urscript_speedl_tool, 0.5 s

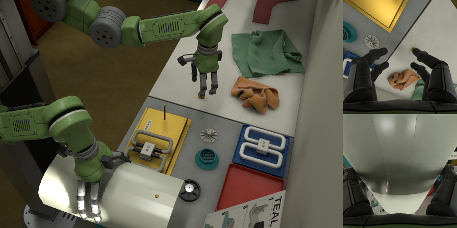R -146 753 385, 19 98 -7, 34 0 94, 126, tips 18 -86 139, 18 84 139, -18 82 141, -18 -83 140. L 118 789 782, 0 100 1, -24 -1 97, 53, tips 19 35 147, 18 -35 146, -18 -34 147, -18 34 147. Base. Camera 1704, 1 77 64, 100 -2 0

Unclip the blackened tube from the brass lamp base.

speedl(in_tool([0.001, -0.001, -0.001, -0.01, 0.00, 0.00]), a=5) # right
rq_move(0) # right
set_thumb([0.000, 0.000, 0.000]) # right
set_index([0.000, 0.000, 0.000]) # right
set_middle([0.000, 0.000, 0.000]) # right
set_ring([0.000, 0.000, 0.000]) # right
speedl(in_tool([0.185, -0.168, -0.009, 0.10, -0.25, 0.64]), a=5) # left
rq_move(146) # left
set_thumb([0.000, 0.000, 0.000]) # left
set_index([0.000, 0.000, 0.000]) # left
set_middle([0.000, 0.000, 0.000]) # left
set_ring([0.000, 0.000, 0.000]) # left
set_base([0.000, 0.000, 0.000])
